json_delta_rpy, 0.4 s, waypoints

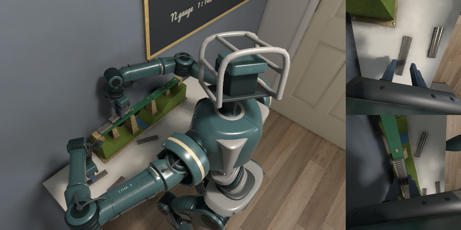R 463 146 180, 0 0 -100, -100 1 0, 23. L 377 397 58, -1 0 -100, -99 11 1, 37. Base. Camera -199 566 1034, 42 -51 -75, -74 -67 3

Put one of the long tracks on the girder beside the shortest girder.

{"right": {"position": {"x": -1.0, "y": -0.1, "z": -6.5}, "rotation": {"roll": 0.0, "pitch": 0.0, "yaw": 0.5}, "grip": 0.00}, "base": {"forward": -0.2, "left": 0.1, "turn_left": 0.0}}
